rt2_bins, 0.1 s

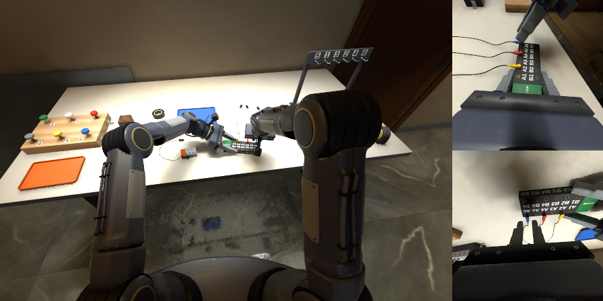R 612 -149 54, 50 -7 -87, 14 99 0, 18. L 607 -54 18, -12 -86 -50, -99 14 0, 55. Camera 51 -2 632, 65 -2 -76, -3 -100 0

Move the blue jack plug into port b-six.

0 128 128 125 128 128 128 213 128 129 126 130 127 128 151
